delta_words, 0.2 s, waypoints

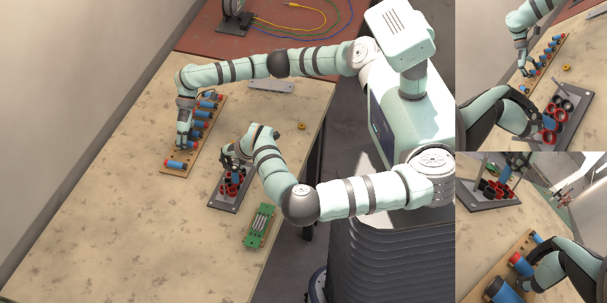R -190 1397 1411, -1 100 0, -31 0 -95, 32, tips 13 17 104, 17 62 105, 4 62 106. L -42 1325 1231, 1 100 1, 81 -1 -58, 13, tips 14 -25 104, 17 -51 106, 3 -50 105. Base. Camera 1422, -3 71 70, 100 5 0

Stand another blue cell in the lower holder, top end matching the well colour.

R down 1 open 1t499500500m500501500 L right 1 down 6 close 13t501481494i500515495m500503499 B500500500
